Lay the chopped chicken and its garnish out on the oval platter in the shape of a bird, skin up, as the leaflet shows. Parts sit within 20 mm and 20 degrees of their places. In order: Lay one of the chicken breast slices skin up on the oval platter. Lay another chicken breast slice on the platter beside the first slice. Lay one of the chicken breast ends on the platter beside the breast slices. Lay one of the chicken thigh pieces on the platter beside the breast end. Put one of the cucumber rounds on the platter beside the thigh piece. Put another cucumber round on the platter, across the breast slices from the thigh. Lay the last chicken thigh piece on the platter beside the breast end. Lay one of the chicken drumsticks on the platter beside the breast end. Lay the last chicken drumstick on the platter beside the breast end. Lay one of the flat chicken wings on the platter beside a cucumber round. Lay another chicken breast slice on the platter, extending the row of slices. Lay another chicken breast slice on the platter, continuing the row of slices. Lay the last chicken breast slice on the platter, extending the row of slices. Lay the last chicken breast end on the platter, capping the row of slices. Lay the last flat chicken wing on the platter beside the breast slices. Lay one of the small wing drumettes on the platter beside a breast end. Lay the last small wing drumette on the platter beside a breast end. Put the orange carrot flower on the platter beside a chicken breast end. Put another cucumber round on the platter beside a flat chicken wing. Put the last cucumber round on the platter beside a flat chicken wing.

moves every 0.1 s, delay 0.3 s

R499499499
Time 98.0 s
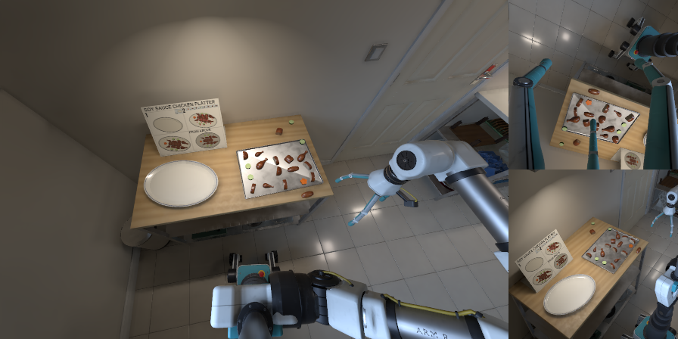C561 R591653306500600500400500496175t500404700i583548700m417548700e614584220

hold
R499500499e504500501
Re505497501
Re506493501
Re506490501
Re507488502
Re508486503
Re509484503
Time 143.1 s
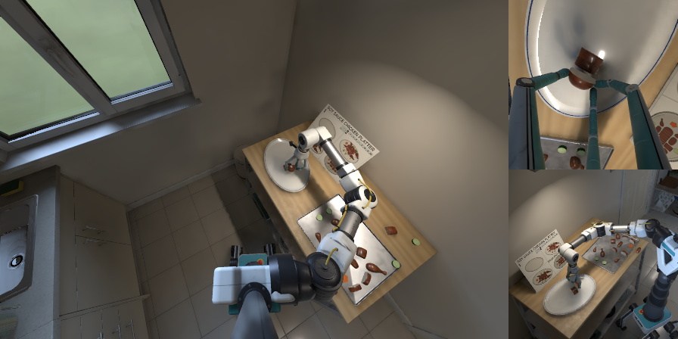C561 R561737390500600500597500522037t500441701i507504699m493504699e607673313

hold
R499506499
R499514499
R499521499
R499522499
R498519499
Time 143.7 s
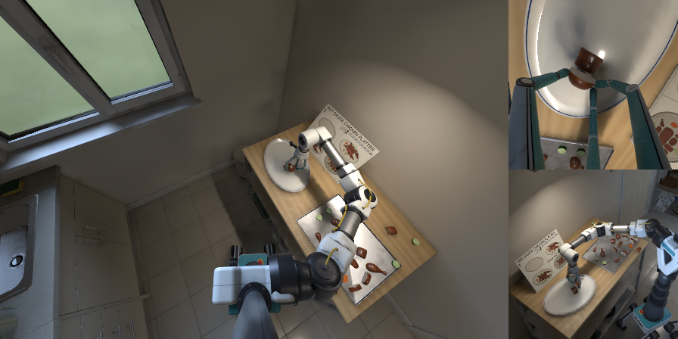C561 R561738390500600500597500522037t500441701i507504699m493504699e607674313

R498515499
R499508499
R499503499
hold
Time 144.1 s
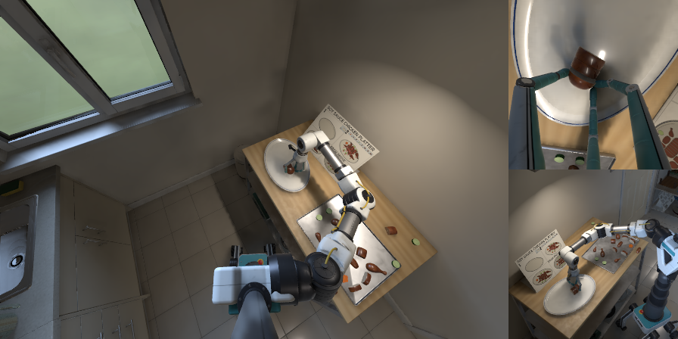C561 R561746390500600500597500522037t500441701i507504699m493504699e606676313

hold
hold
Rt500492499i500500501
Rt500491499
Rt500491499
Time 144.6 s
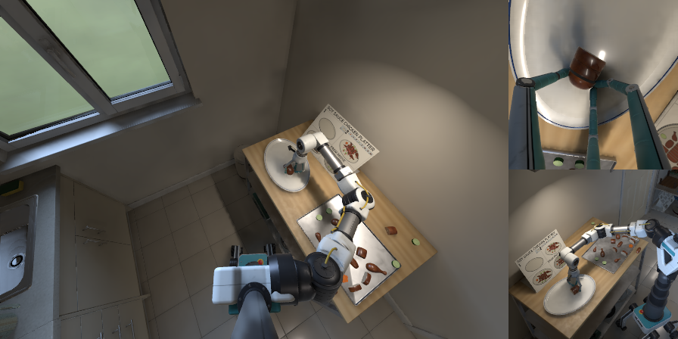C561 R561748390500600500597500522037t500441701i507504699m493504699e606677313

R499499499t500494500i500501500
Rt500495500
Rt500495500i500500499
Rt500495499
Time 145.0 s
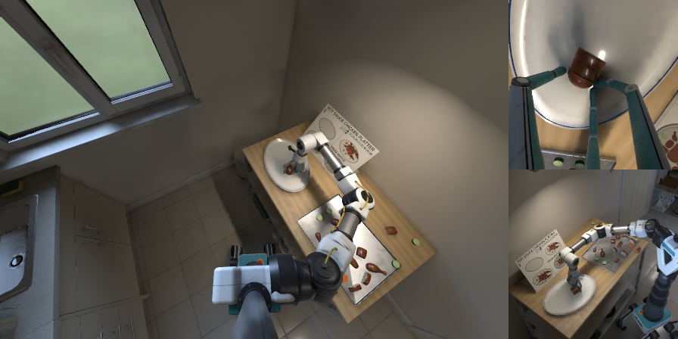C561 R561748390500600500597500522043t500433700i508504700m493504699e606677313

hold
Rt500498500
hold
hold
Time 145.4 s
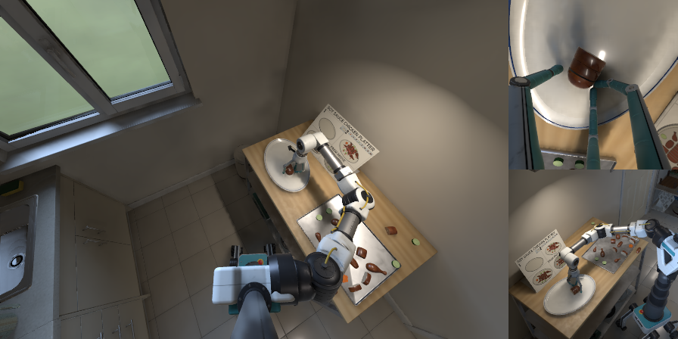C561 R561748390500600500597500522047t500427700i507504700m493504699e606677313

hold
R500486499
R503474498
R512461492500501500500
R523459483
R537467471
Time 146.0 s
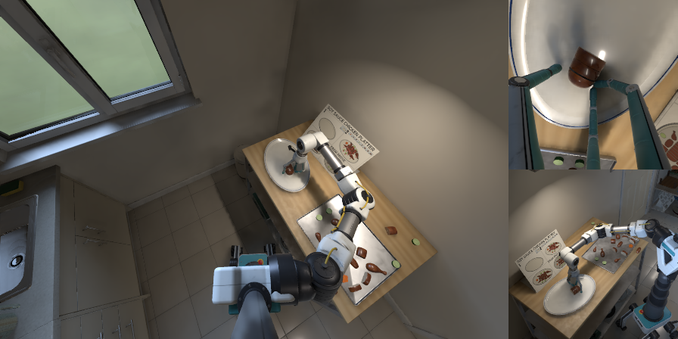C561 R561746390500600500597500522049t500424700i507504699m493504699e606677313

R547479461500502500500
R552489456
R554495454499502500500
R554497454499502500500
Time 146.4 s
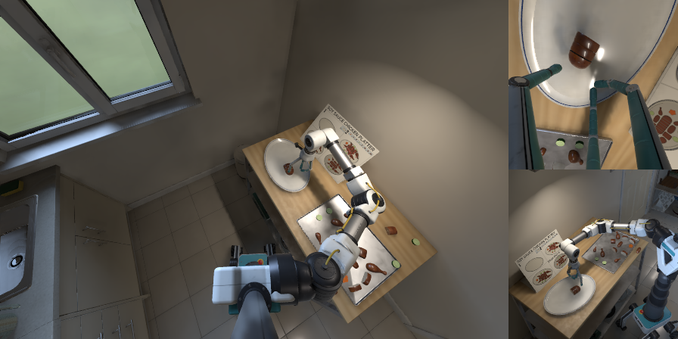C561 R570734384500600501598500521049t500424700i507504699m493504699e613672308

R554498454
R554498454500502500500
R554498453500502500500
R554498453500503500500
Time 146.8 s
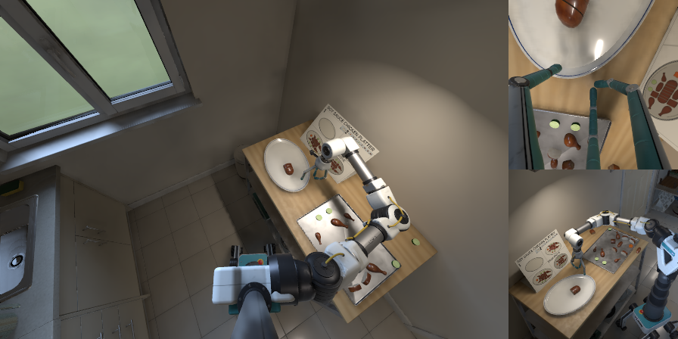C561 R588733369500600500598500519049t500424700i507504699m493504699e626668292

R554498454
R554498454499502499500
R555498455499502499500
R555498455499502500500
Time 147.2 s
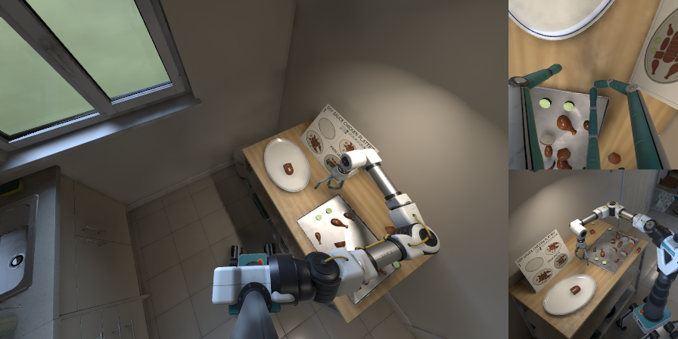C561 R606733354500600501599500517049t500424700i507504699m493504699e635660272

R556498456500502500500
R556498457500502500500
R557498458500502500500e498473461
R558498458500502500500
